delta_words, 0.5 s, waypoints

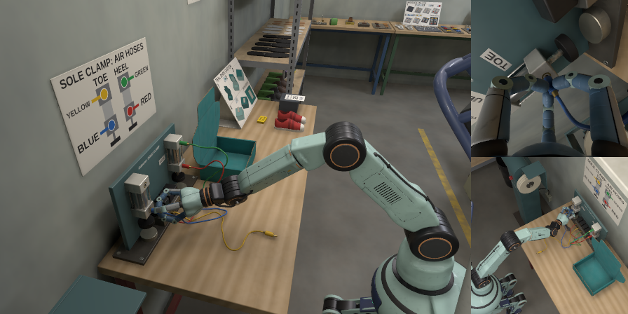R -244 673 711, -97 23 -12, 20 38 -90, 10, tips 0 -10 129, 14 6 131, -13 5 131. Base. Camera 810, 0 55 83, 100 -1 0

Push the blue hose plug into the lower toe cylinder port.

R left 9 away 3 cw 1 tipleft 1 close 10t500505496i483493487m517493488
